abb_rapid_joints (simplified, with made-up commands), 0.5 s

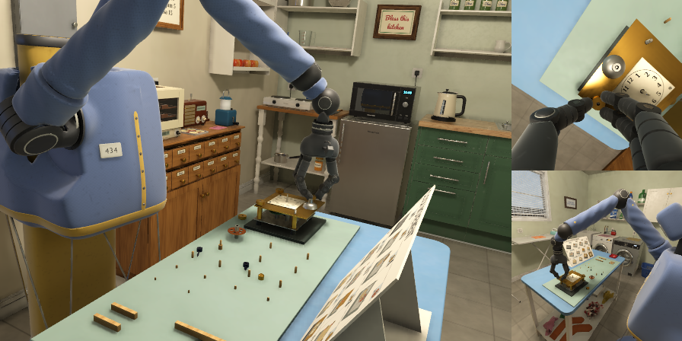R joints 138 -12 -126 94 -39 45 -21, 655 275 105, -1 -1 -100, -74 -67 1, 11, tips 0 -18 177, 15 16 177, -15 16 178. Torso joints 454. Base. Camera 1141 -782 472, -53 81 -26, 82 57 8
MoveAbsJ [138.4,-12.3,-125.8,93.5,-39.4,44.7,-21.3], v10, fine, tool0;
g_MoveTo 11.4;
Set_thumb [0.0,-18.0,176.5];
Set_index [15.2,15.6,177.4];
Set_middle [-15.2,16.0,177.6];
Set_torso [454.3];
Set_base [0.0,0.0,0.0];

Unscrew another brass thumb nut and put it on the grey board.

MoveAbsJ [141.7,-14.3,-130.1,94.7,-30.6,45.8,-68.0], v40, fine, tool0;
g_MoveTo 0.0;
Set_thumb [0.0,-8.9,173.1];
Set_index [15.2,11.9,176.2];
Set_middle [-15.2,12.2,176.5];
Set_base [-0.1,0.0,0.0];
